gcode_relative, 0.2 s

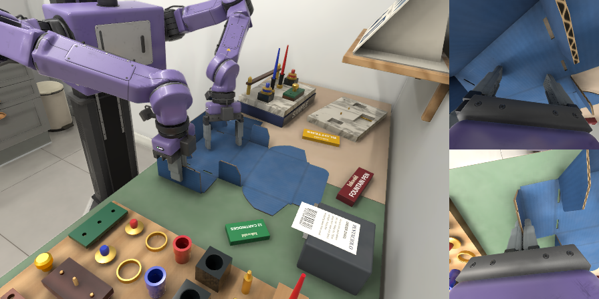R 573 -188 42, 2 8 -100, -21 98 7, 6. L 539 25 18, 23 -15 -96, 55 84 0, 87. Base. Camera 950 -530 466, -49 67 -57, 77 63 8

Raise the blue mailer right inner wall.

T1 G91 G1 X-1.2 Y5.1 Z15.2 A-2.2 B-0.2 C-0.3 S0.3
T2 G91 G1 X0.0 Y0.0 Z0.0 A0.0 B0.0 C0.0 S88.4
